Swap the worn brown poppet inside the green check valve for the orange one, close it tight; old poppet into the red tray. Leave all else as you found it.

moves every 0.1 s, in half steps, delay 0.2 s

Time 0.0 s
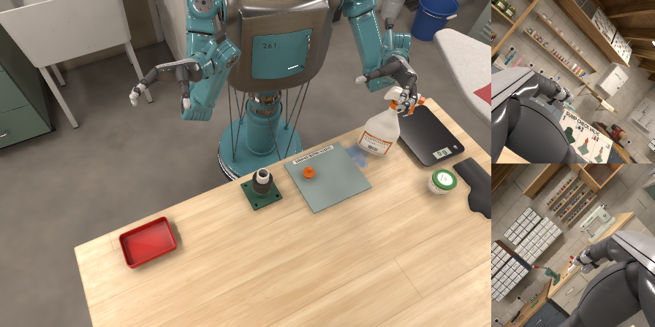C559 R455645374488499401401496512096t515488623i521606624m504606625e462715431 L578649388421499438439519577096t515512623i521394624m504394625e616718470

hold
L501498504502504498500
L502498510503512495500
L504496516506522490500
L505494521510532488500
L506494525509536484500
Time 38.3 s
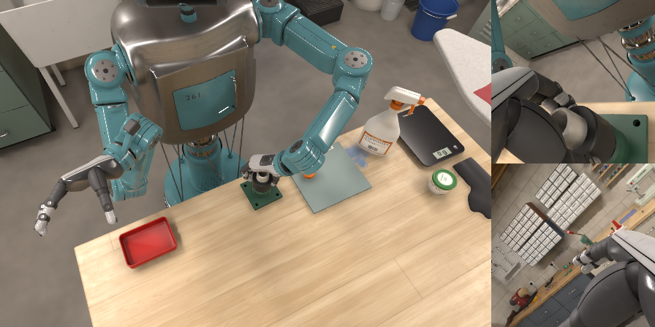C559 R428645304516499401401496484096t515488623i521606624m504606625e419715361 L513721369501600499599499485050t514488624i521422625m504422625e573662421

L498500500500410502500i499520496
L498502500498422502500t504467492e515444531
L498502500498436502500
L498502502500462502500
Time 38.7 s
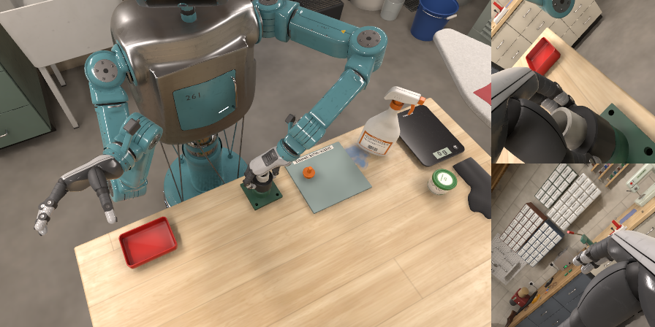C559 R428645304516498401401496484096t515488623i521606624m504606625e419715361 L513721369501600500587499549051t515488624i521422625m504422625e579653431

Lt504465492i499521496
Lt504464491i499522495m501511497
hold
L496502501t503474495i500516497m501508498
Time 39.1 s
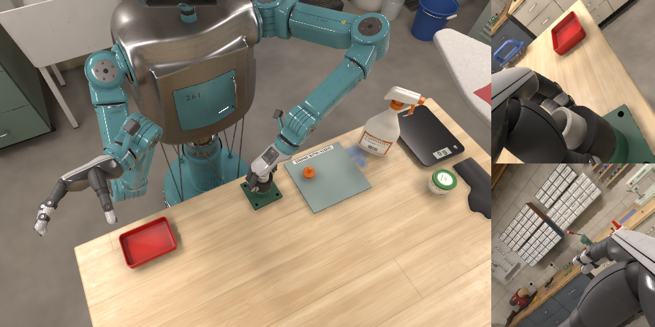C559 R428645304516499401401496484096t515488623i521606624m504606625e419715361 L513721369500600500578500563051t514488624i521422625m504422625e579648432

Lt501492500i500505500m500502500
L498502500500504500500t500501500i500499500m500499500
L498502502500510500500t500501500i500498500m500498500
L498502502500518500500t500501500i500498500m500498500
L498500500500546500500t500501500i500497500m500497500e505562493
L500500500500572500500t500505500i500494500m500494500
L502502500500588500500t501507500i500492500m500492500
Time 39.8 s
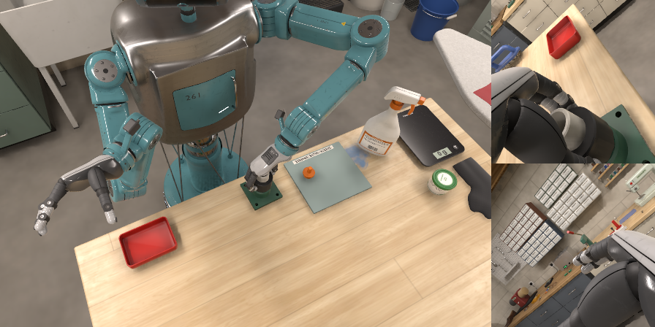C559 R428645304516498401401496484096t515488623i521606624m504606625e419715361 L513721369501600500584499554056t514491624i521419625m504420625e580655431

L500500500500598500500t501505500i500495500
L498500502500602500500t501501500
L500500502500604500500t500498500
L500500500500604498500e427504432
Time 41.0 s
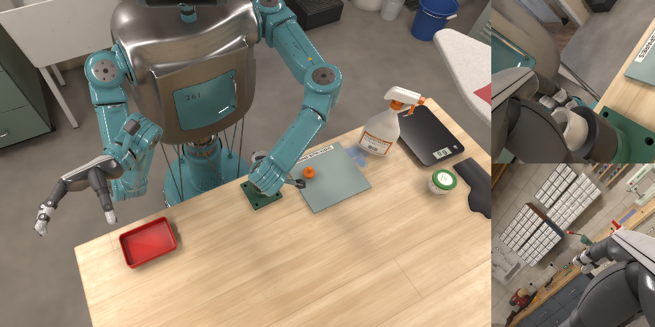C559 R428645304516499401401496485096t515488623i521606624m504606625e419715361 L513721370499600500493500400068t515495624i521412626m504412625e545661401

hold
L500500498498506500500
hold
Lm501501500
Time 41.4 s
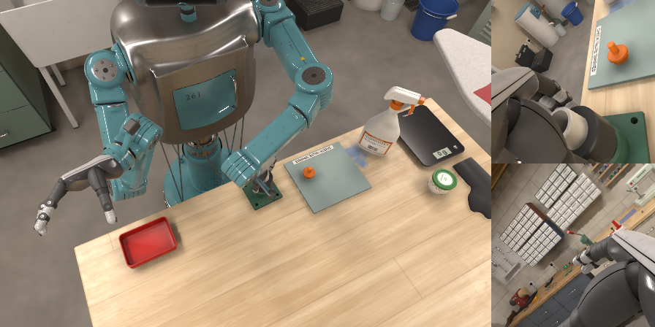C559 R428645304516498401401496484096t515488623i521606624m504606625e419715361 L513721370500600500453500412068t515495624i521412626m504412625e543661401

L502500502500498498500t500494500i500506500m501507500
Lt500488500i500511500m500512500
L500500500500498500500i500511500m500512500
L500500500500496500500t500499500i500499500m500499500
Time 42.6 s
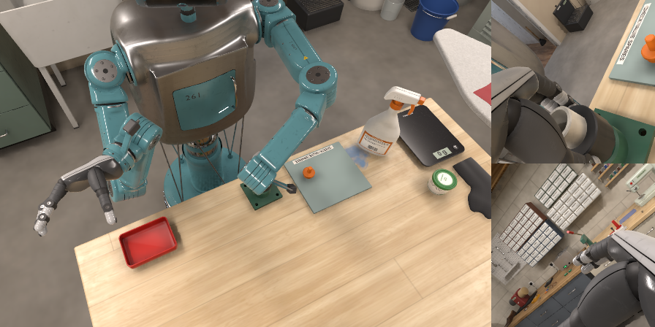C559 R428645304516499401401496484096t515488623i521606624m504606625e419715361 L513721369501600499511499401051t514488625i521422625m504422625e549662403

L498500502500398502500
L498500502500398502500t504460488i500524494
L498500502500396502500t504461489m500512497e576500563
L498502502500396502500t504462490i500523495m500511497
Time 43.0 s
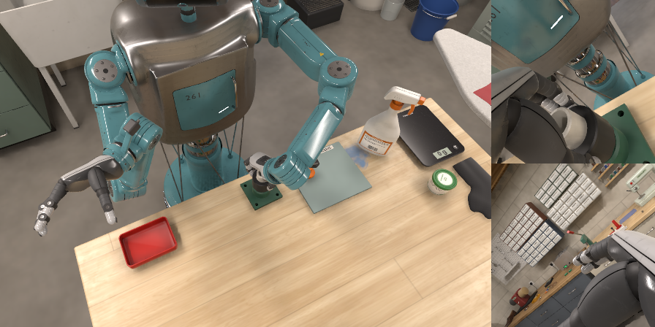C559 R428645304516499401401496484096t515488623i521606624m504606625e419715361 L513721369501600499577499436051t514488625i521422625m504422625e565663413

L498502502500396502500t505463491e562480568
L498500500500398502500t505464491i499521496m501511498
L498500500500408502500
L498502502500420502500t505465492e518448533
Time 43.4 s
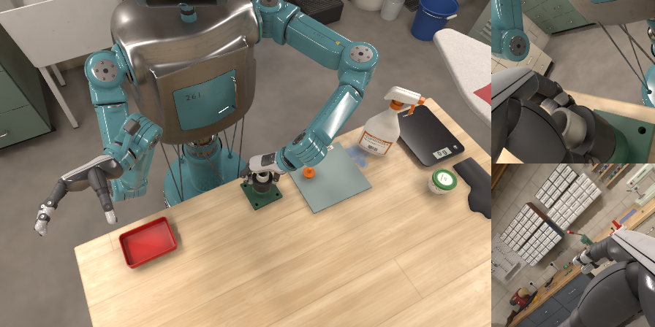C559 R428645304516498401401496484096t515488623i521606624m504606625e419715361 L513721369501600499600499507051t513488624i522422625m504422625e577659427

L498502502500428502500
L498502502500452502500t506465492
hold
L497502503500496500500
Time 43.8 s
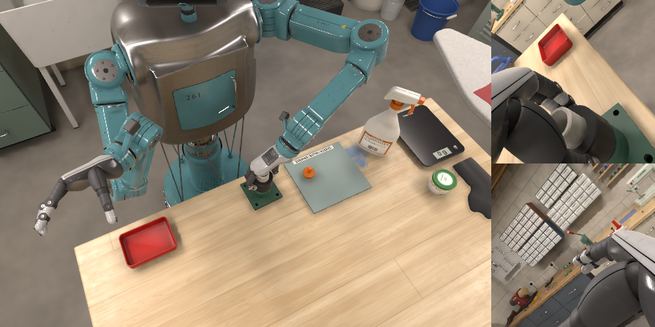C559 R428645304516498401401496484096t515488623i521606624m504606625e419715361 L513721369501600500580500559051t513488624i521421625m504422625e579649432

hold
hold
L500500500500500500500
hold
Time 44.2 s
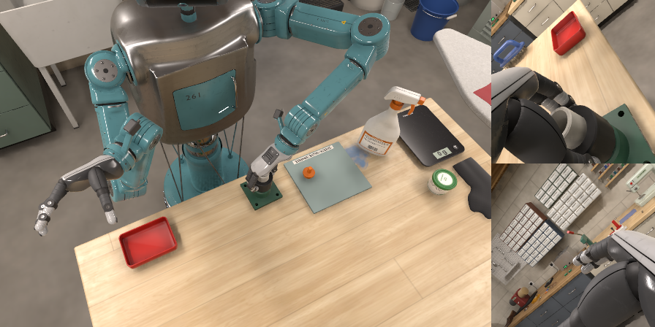C559 R428645304516499401401496484096t515488623i521606624m504606625e419715361 L513721369501600499578500563051t514488624i521421625m504422625e579648432

hold
hold
Lt505466492m500511497
L497500503t502483498i499510499m500505499
L497502503500502500500t500501500i500499500m501500500
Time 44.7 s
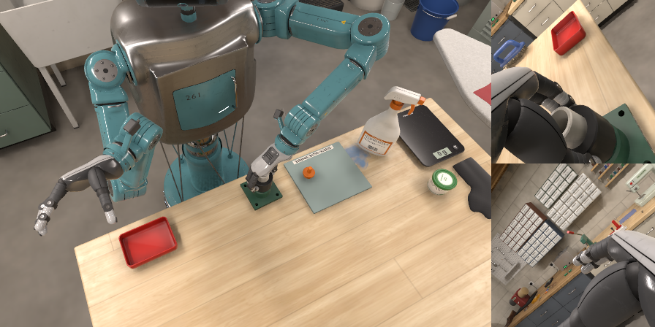C559 R428645304516499401401496484096t515488623i521606624m504606625e419715361 L513721369501600499578500563051t515488624i521421625m504422625e579648432

L497502503500508502500m500499500
L497502503500516502500t500501500i500498500m500498500
L498502500502542500500t501501500i500498500m500498500e502552491
L500500500500570498500t501502500i500497500m500497500
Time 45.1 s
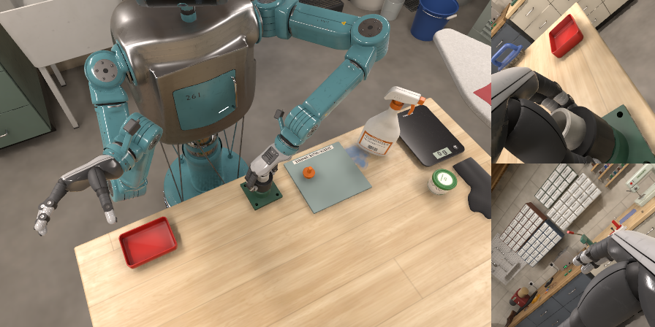C559 R428645304516498401401496484096t515488623i521606624m504606625e419715361 L513721369500600499581500558055t514490624i521420625m504420625e580650432

L500500502500582500500t501507500i500492500m500492500
L500500500500584500500t500506500i500493500
L500500500500584500500t500503500i500496500m500495500
L500500500500578500500t500499500e456512448
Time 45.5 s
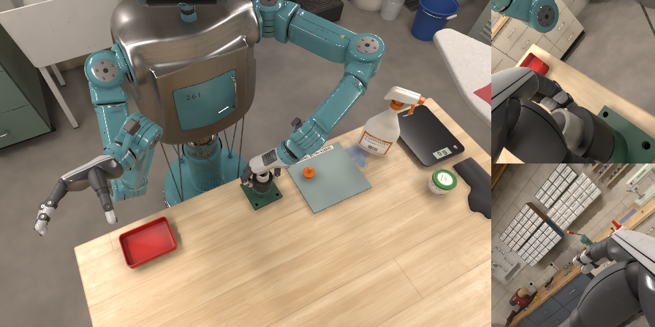C559 R428645304516499401401496484096t515488623i521606624m504606625e419715361 L513721369500600500600500506067t515496625i521413626m504414625e576662425

L500500500500550500500
hold
hold
hold
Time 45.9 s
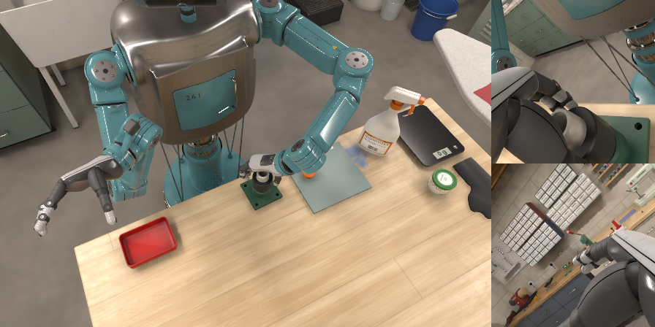C559 R428645304516499401401496484096t515488623i521606624m504606625e419715361 L513721369499600500595500468068t515495625i521412625m504412625e570664418

Lt500498500i500502500m500503500
L502500500500498498500t500492500i500508500m500508500
Lt500489500i500512500m500512500
L500500500500496500500t500489500i500512500m500512500
L498500500500490500500t500502500i500505500m500505500
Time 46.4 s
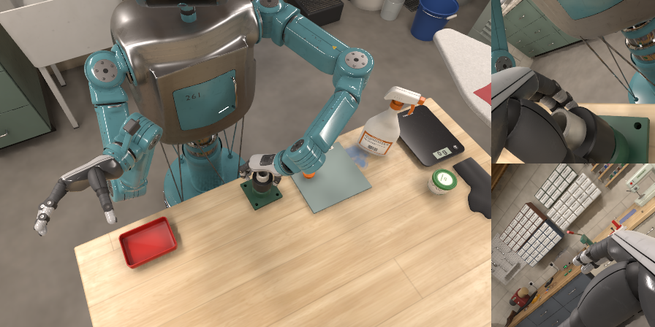C559 R428645304516498401401496484096t515488623i521606624m504606625e419715361 L513721369501600500595499469059t515491625i521417626m504417625e571664419

L500500500500482500500t501486499i500507499m500503499
L502500500500458500500t502470494i499516496m500507497
L502500498500432500500t504457488i499524494m500512496e536482543
L500500498500420500500t504459489
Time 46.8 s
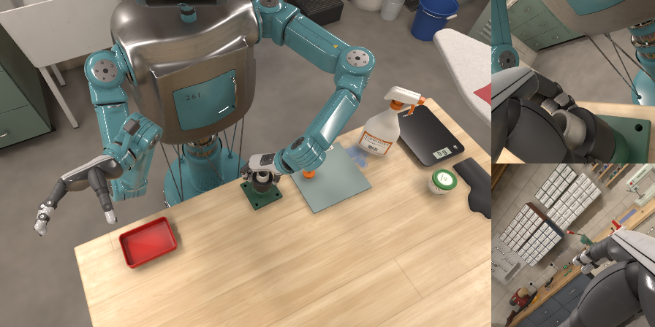C559 R428645304516499401401496484096t515488623i521606624m504606625e419715361 L513721369501600500598499480053t515490625i522422626m504422626e573664422

L500500498498418500500t504459488i499528493m501516496
L500500498498422502500e522454536
L500500498500428502500e507432521
L500500500500450502500t503461489i498527494
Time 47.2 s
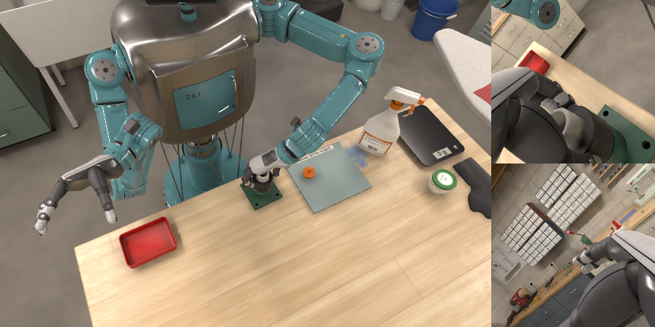C559 R428645304516498401401496484096t515488623i521606624m504606625e419715361 L513721369501600499593499537050t515487624i522422625m504422625e580656431

L498500500500478502500t503462490i498526494m501515497
Lt503464491i498524495m501514497
L500500500500500500500t503465491i498523495m501513497
Lt503467492i498522495
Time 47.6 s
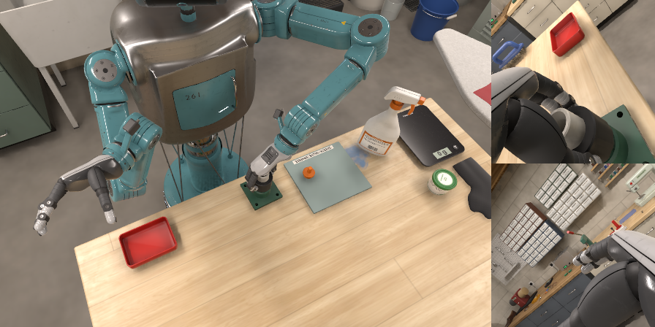C559 R428645304516498401401496484096t515488623i521606624m504606625e419715361 L513721369500600500578500563050t515487625i522422625m504422625e580649432

Lt502471494i498520496m500511497
Lt501486499i499509499m500505499
L500500500500498500500t499500500i501500500m501500500
L500490500t500501500i501499500m501499500
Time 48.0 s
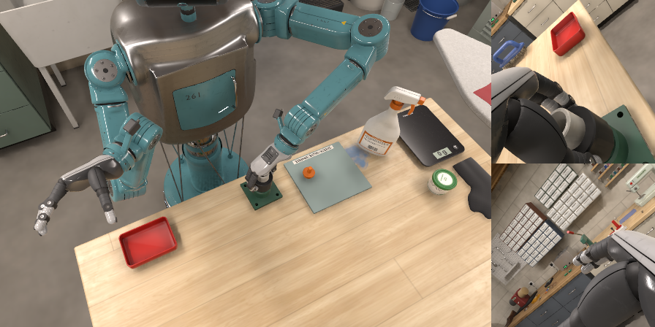C559 R428645304516499401401496484096t515488623i521606624m504606625e419715361 L513721369500600500578500563051t515488625i521421625m503422625e580649432

L500474500t500501500i500498500m500498500
L500464500t500501500i500498500m500498500
L500464500500502500500t500503500i500496500m500496500
L500476500t500508499i500491500m500491500
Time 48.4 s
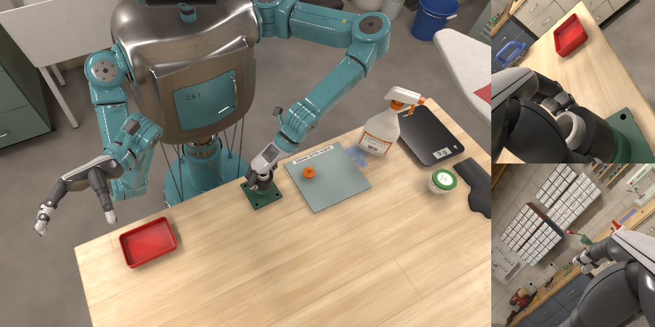C559 R428645304516498401401496484096t515488623i521606624m504606625e419715361 L513716369500600500577500563056t515490625i522419626m504419626e580647433

L500488500t500506500i499492500
Lt500503500i499496500m500495500
hold
Lm500501500
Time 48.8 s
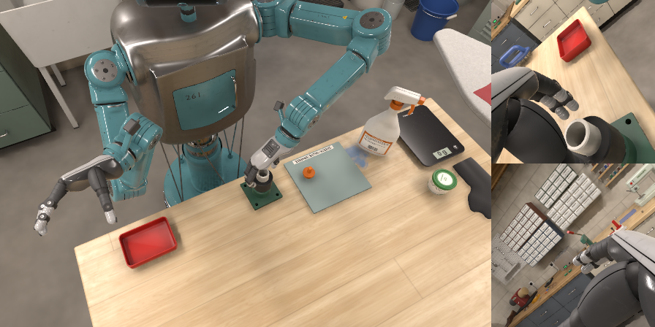C559 R428645304516499401401496484096t515488623i521606624m504606625e419715361 L513713369500600500578500563070t515496625i521411626m504411626e580646434

Lt500494500i500506500m500507500
Lt500489500i500511500m500512500
Lt500489500i500511500m500512500
Lt500490500i500511500m500512500
Lt500490500i500512500m500513500
Lt500490500i500513500m500513500
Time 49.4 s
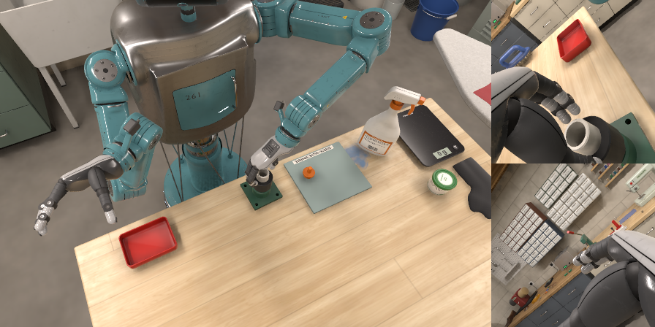C559 R428645304516498401401496484096t515488623i521606624m504606625e419715361 L513713369500600500578500563049t515486625i521422626m504423626e580646434

Lt500490500i500513500m500512500
Lt500489500i500506500m500507500
Lt500494498i499504498m500503498
Lt501484495i499510496m500505496
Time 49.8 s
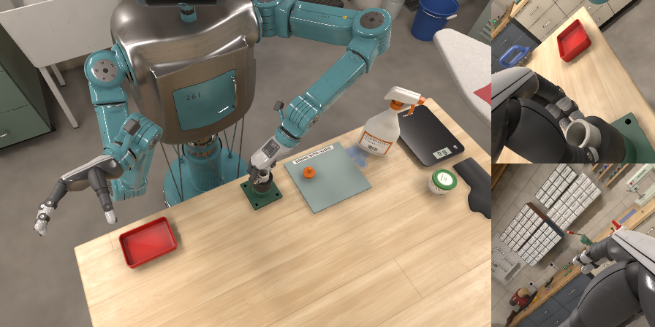C559 R428645304516498401401496484096t515488623i521606624m504606625e419715361 L513713369500600500578500563029t515478625i522434626m504435627e580646434

Lt502475491i499516494m501509495
Lt503473492i499517495
L500498500i499518494m501510496
L500494500t502474492
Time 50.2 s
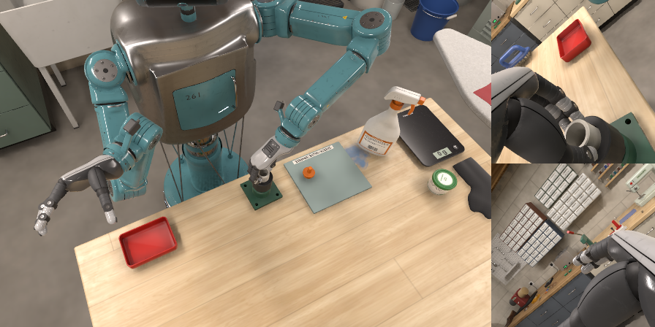C559 R428645304516499401401496484096t515488623i521606624m504606625e419715361 L513713369500600500578500563027t515477624i521435625m504435625e580646434

L500492500i499517494
L500490500
L500490500
L500490498
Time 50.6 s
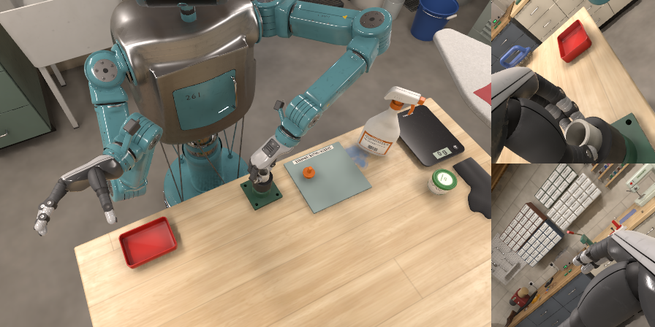C559 R428645304516498401401496484096t515488623i521606624m504606625e419715361 L513712369500600500578500563027t515477624i521435625m504435625e580645434

L500488498
L500484500
L500484502e499484504
L500490502
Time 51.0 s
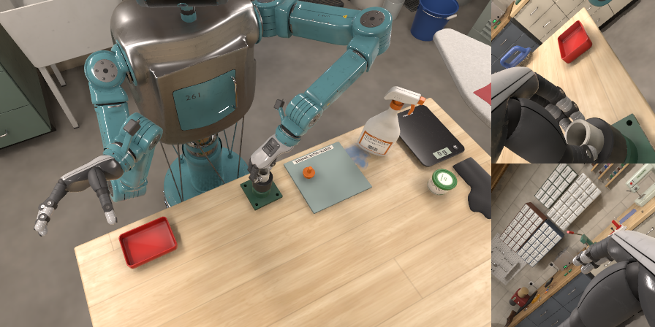C559 R428645304516499401401496484096t515488623i521606624m504606625e419714361 L513710369500600499578500563027t515477624i521435625m504435625e580645434

L500492500
hold
hold
R511510502504492499500 L500478500
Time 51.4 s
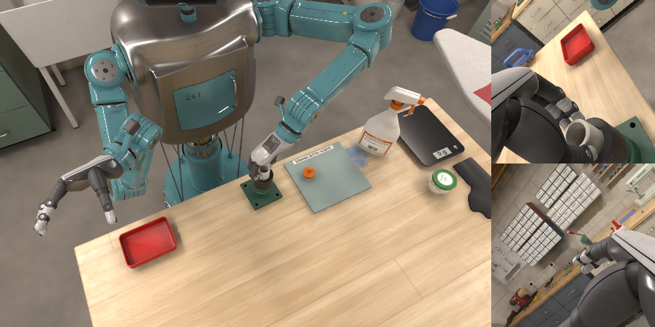C559 R428645304516498401401496484096t515488623i521606624m504606625e419715361 L513708369500600500578500563027t515477624i521435625m504435625e580643435

R525522503508484500500 L504456501500498500500
R538534506515476501500 L519442510500490500500
R548542506519468502500 L536438523500482500500
R555546506519464504500e502518520 L554442531500474500500
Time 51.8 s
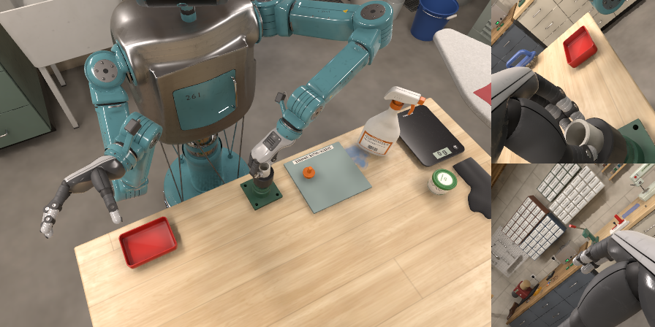C559 R432648305523503403403497476096t515488623i521606624m504606625e420717363 L514702369500600500577500564027t515477624i521435625m504435625e580640438

R559550507520462506500e498518519 L563450535500468500500
R559550509520460508500e494516518 L566454537502466500500e518480580
R560550511520460508500e485512514 L568454538502466500500e514486581
R559550516517460511500e473510508 L568452538500466500500e514494579
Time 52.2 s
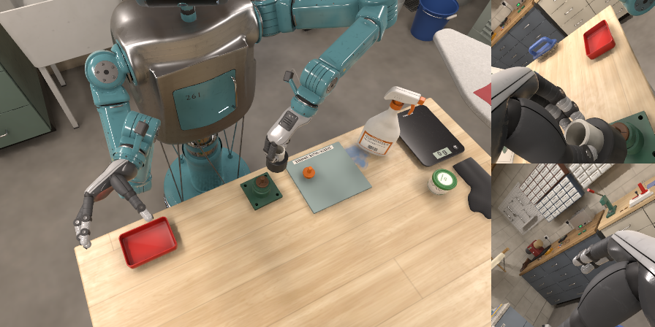C559 R445659307548518414413499451096t515488623i521606624m504606625e420720367 L526690376500600499562500578027t515477624i521435625m504435625e585635454

R562550521515458513500e475510508 L566454537500466500500e510502574
R563550523515458513500e484512512 L561458534502470500500e506504562
R561546527513460513500e489512515 L554462531502472500500e504504552
R560548532512460516500 L545470525502478500500e503506542
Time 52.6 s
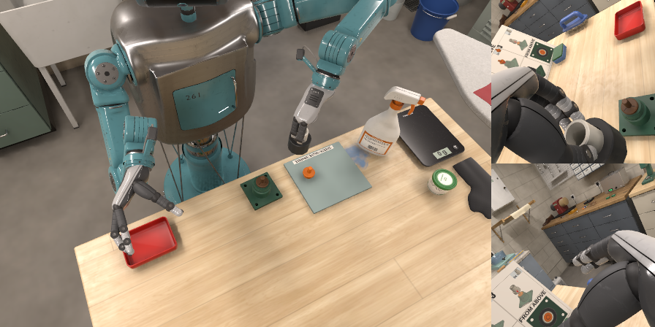C559 R459670311569532435432500427096t515488623i521606624m504606625e416723370 L540680385500600499540501591027t515477624i521435625m504435625e587636470

R561546535510458516500 L533478517500484500500e500504529
R562546539508458517500 L516488509
R561546542506458517500 L505496503
R558546547504458518500 L500498500502500498500
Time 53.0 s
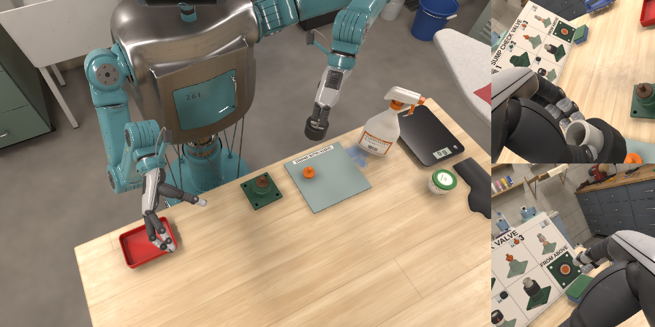C559 R473681320581545462457500410096t515488623i521606624m504606625e414725373 L548674389499600500526501596027t515477624i521435625m504435625e587637477

R555544551504460518500
R552544556504460520500
R548544561502460520500e492500500
R545544564500460520500
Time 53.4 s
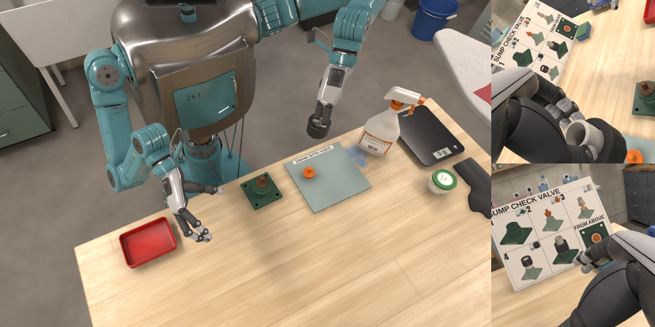C559 R485691331581557488486499401096t515488623i521606624m504606625e412727375 L549674390500600500526500597027t515477624i521435625m504435625e587636477

R542542567500460520500 L500500500
R539540571499460521500
R536538570496462519500
R530534563496466517500
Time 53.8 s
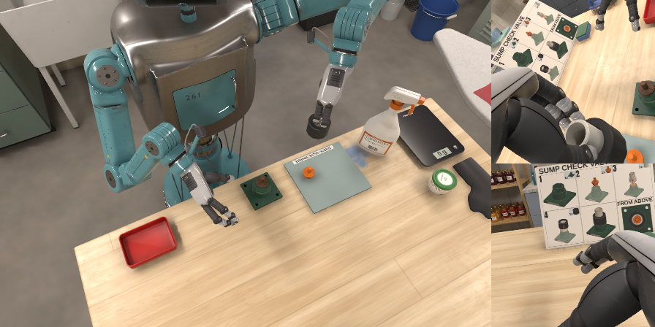C559 R495701346571569511516499401096t515488623i521606624m504606625e412727375 L549674390501600500526500596027t515477624i521435625m504435625e587636477

R526530554497472515500
R519524541498478511500
R515516529497484507500
R508506517499492504500
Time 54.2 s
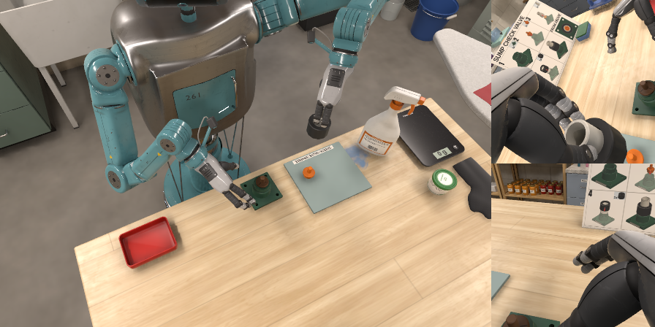C559 R500709360558578524539500408096t515488623i521606624m504606625e414727375 L549674390500600500526500596027t515477624i521435625m504435625e587636477

R503502505
hold
hold
hold
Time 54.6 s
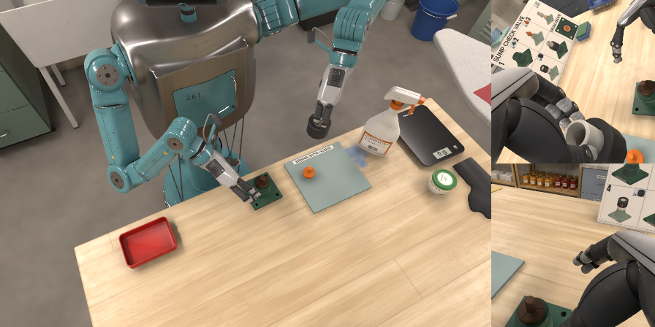C559 R502711363554580527544500410096t515488623i521606624m504606625e415726375 L549674390500600500526500596027t515477624i521435625m504435625e587636477

Ri499500500m500493500
Ri497500500m500467494
Ri495500500m501444473
Ri495500500m502448456
Rm502470459
Rm501490476
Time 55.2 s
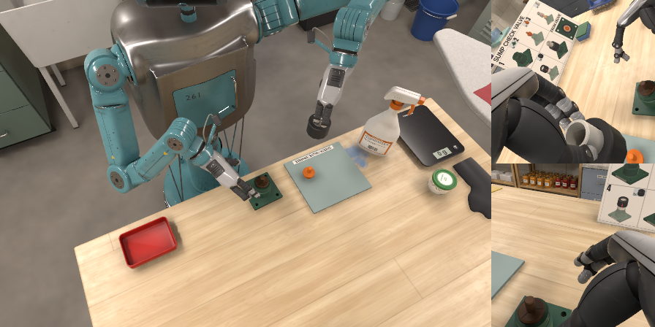C559 R502711363555579527543500410081t515488623i518605624m504562611e415726375 L549674390500600500526500596027t515477624i521435625m504435625e587636477

hold
Rm500499495
hold
hold
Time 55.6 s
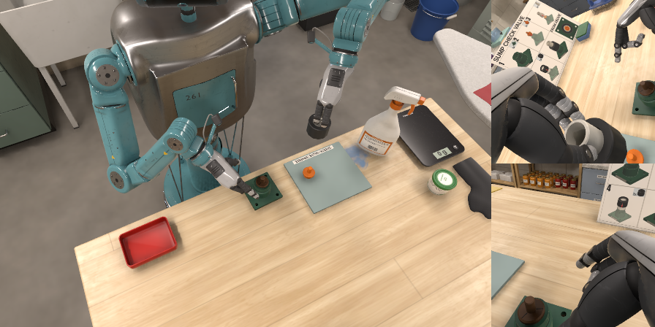C559 R502711363555579527543500410072t515488623i515605624m506543578e415726375 L549674390500600500526500596027t515477624i521435625m504435625e587636477

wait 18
Li499518494m500509497
hold
hold
hold
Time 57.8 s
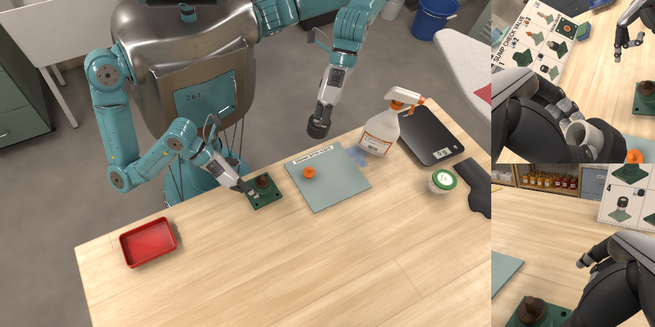C559 R502711363555579527543500410072t515488623i515605624m506543575e415726375 L549674390500600500526500596026t515477624i521435625m504435625e587636477

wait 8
R514508507t500501500i500495501
R528516514t500506502i500488502
R536524516t500511501i500483501e515504511
R538530516t500515501i500486501e505500503
